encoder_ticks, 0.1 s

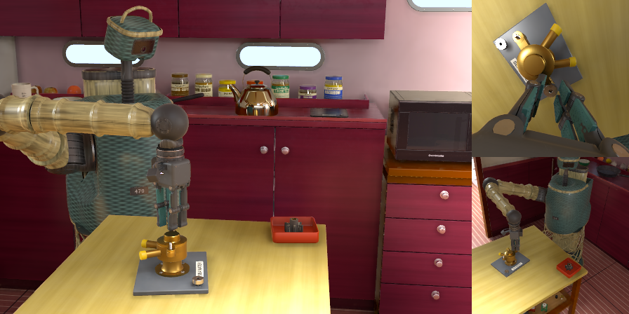R joints 117 26 75 88 114 89 -59, 785 -26 118, 0 0 -100, -89 -46 0, 27. Torso joints 400. Base. Camera 2112 -328 610, -92 32 -24, 33 94 0
3384,2342,2903,3044,3351,3062,1374,27,400,0,0,2048

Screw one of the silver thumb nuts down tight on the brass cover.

3360,2348,2938,3044,3328,3082,1079,27,400,0,0,2048
